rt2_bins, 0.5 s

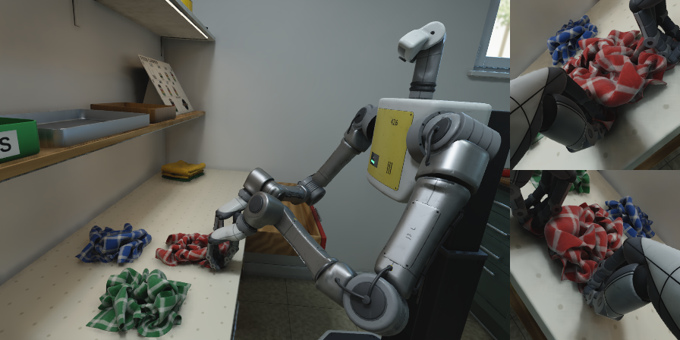R 595 -64 815, 4 1 -100, 93 37 4, 0, tips 19 51 131, 25 56 134, 6 56 133, -12 56 131. L 594 91 816, 4 0 -100, -98 18 -4, 0, tips 18 -45 133, 25 -58 135, 6 -57 133, -11 -56 132. Base. Camera 528 839 1313, -2 -97 -26, -100 0 7

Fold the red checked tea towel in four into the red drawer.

0 128 128 128 128 128 128 255 128 128 128 128 127 127 128 127 128 128 127 128 128 128 128 128 128 128 254 128 127 128 128 129 128 128 129 128 128 129 128 128 128 128
